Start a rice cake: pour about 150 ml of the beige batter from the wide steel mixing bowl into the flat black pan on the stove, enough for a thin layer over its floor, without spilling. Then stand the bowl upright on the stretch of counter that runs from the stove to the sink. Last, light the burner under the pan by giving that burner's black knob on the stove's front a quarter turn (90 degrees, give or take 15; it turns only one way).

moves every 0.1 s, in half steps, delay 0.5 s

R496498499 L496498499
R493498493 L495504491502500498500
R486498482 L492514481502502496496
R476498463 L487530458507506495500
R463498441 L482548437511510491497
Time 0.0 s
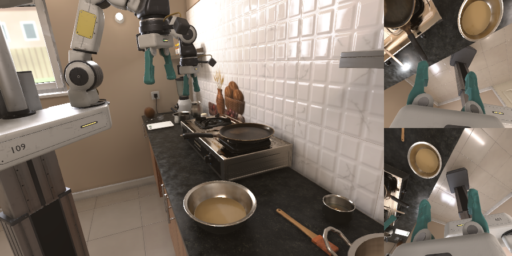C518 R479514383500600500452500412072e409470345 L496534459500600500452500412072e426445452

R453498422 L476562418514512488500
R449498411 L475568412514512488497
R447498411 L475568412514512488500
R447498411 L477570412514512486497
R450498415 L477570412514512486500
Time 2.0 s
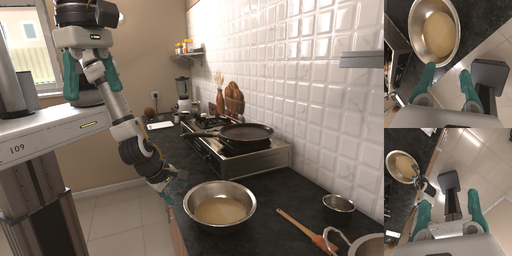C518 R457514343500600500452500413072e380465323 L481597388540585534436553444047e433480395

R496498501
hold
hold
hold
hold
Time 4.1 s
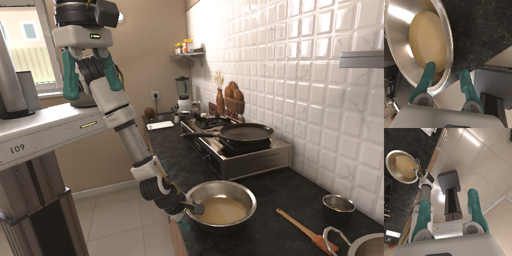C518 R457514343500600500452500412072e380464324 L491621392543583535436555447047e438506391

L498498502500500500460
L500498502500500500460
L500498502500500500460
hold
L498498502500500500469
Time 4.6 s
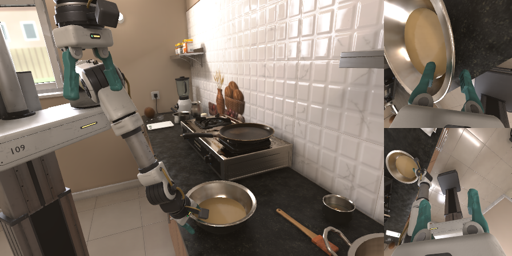C518 R457514343500600500452500413072e380465324 L493626394543583535436555447047e441512393

hold
hold
hold
R498494504e504496499 L498494502e500500500
R498482504e504484499 L498482502e500488500
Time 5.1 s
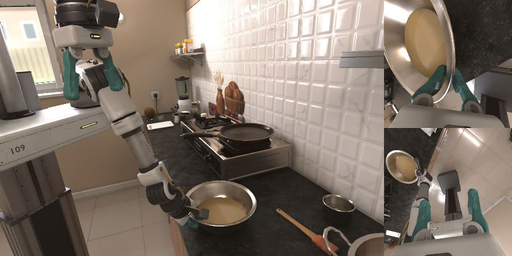C518 R457514343500600500452500412072e380465324 L493626394543583535435555447004e441512393

R498466502e502468500 L498464502e500470500
R498450502e502458500 L498446502e496454498
R496442503e504454502 L498430502505500493500e491444493
R496448503e504456501 L498436502e491450493
R496454501e504458501 L498446502507500493500e493458495
R498456502e504460499 L498452500e494462497
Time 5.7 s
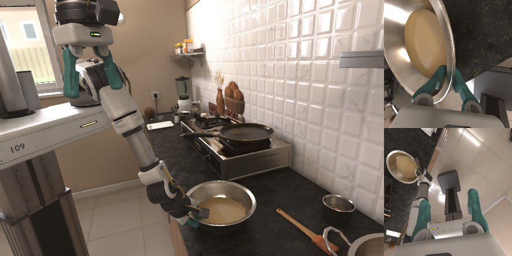C518 R457512343500600500452500413072e380463324 L493625394542584534435554447004e441510393

R498458502e504458499 L500452500e495462495
R498468502e502460496 L500462502e494470497
R496482501e502476496 L498478504e494490497
Le494500497
hold
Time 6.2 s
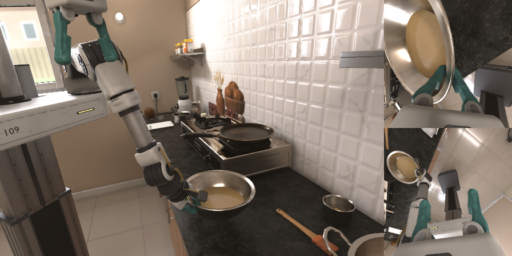C518 R457498343500600500452500412072e380449324 L493610394542584535435554447004e441495393

R498498502 L500492502505500493500
hold
L498492502
L496488501
L496480501
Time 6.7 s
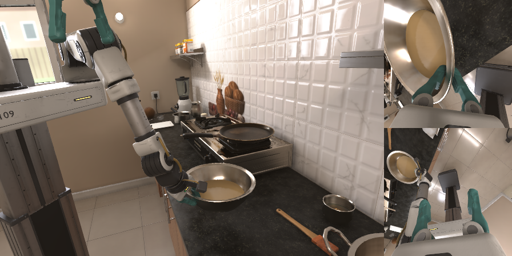C518 R457493343500600500452500412072e380443324 L493605394542584535435554447004e442491394

L496466503505502495500
L497448506505504495500
L496428514505506495500
L495408524504508497500
L493398535504510497500
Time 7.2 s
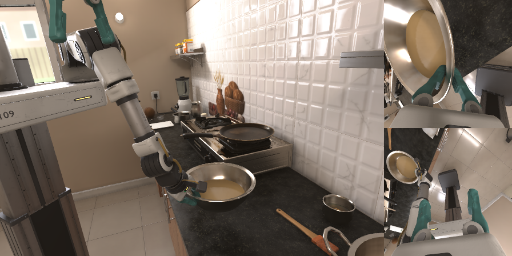C518 R457493343500600500452500413072e380444324 L493605394543583535436555447004e441490393

L493394554504510497500
L493402570504510497500
L495416588504510497500
L497434600504510499500
L496450610504508499500
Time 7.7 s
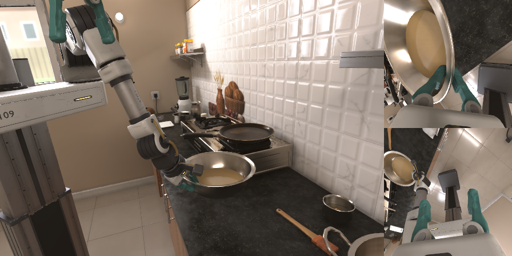C518 R457493343500600500452500412072e380444324 L492592396544584533433555450004e438477392

L495464616504506499500e450546461
L495472616504504499500e472558468
L499478617504504499500e499566478
L497482619502506498500e516574484
L499484619502506498500e540570499
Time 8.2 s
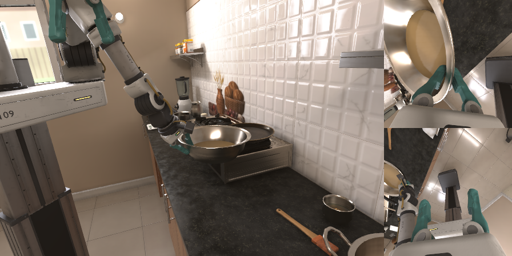C518 R457493343500600500452500413072e380444324 L491569417545585526426552457004e426459392

Re502504500 L497486619502504498500e563568514
L503486617502504502500e578550534
Re504500501 L514484613499504506500e594538554
L531484605497502512500e596520573
L547484589494502515500e586512582
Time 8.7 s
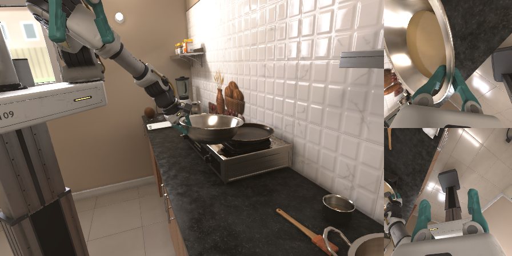C518 R457493343500600500452500412072e380444324 L490565444543588522421548461004e426470388

L558484566494502517500e570512581
L555484543494500517500e552512569
L545486526497500512500e536514553
L529486514498500504500
L514488504500500498500
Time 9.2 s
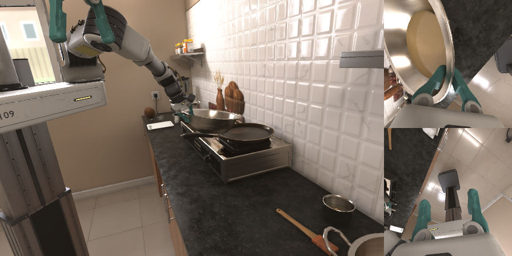C518 R457493344500600500452500412072e380444324 L495563476533593515415537463004e453481404

L504488501
hold
hold
hold
hold
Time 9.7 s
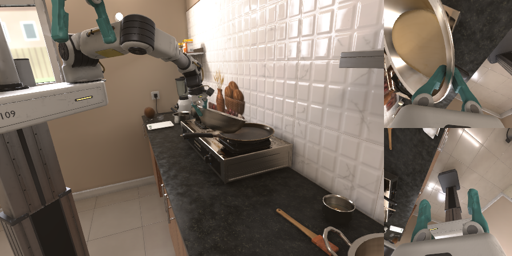C518 R457493344500600500452500412072e380444324 L507562485517598508410519462004e462484416

hold
L496492498
L495490495
hold
hold
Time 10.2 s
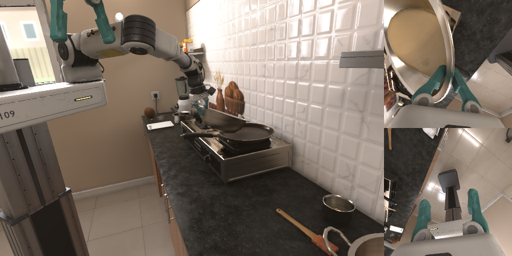C518 R457493344500600500452500412072e380444324 L507562485517598508410519461004e462484416

hold
hold
L498492500501500494500
hold
hold
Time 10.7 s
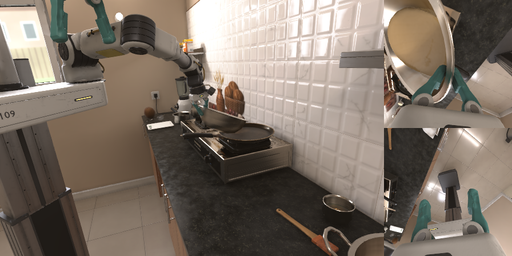C518 R457493344500600500452500412072e380444324 L507561485517598508410519461004e462483416

hold
hold
hold
hold
hold
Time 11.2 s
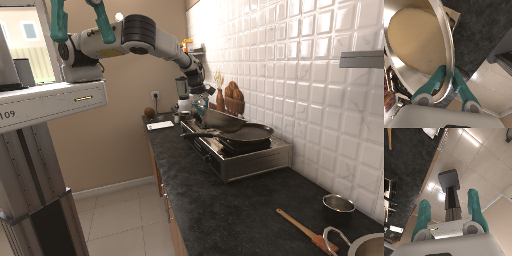C518 R457493344500600500452500412072e380444324 L507562485517598507410519461004e462483416

hold
hold
hold
hold
L500488500502500496500
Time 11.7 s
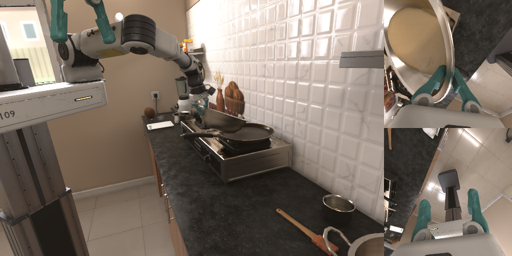C518 R457493344500600500452500412072e380444324 L507561485517598507410519461004e462483416

L504484501500500498500
L512478503498500504500
L517474508495500509500
L519470510492500513500
L521468511492500513500
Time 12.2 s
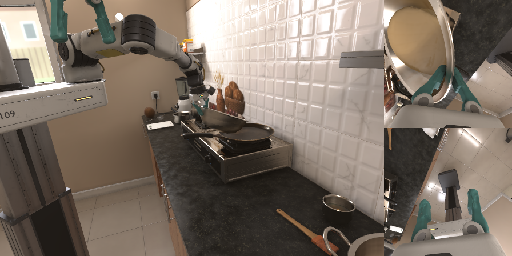C518 R457493344500600500452500412072e380444324 L507561485517598507410518461004e462483416

L521466511495500511500
L519470508495500511500
L513474506495500507500
L508482503498500502500
L502486502
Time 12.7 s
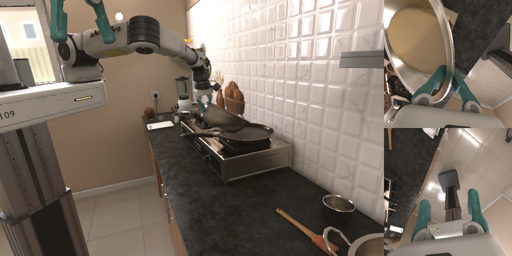C518 R457493344500600500452500412072e380444324 L511557487504600501408504460004e466483425

hold
hold
hold
L498492500502500496500
hold
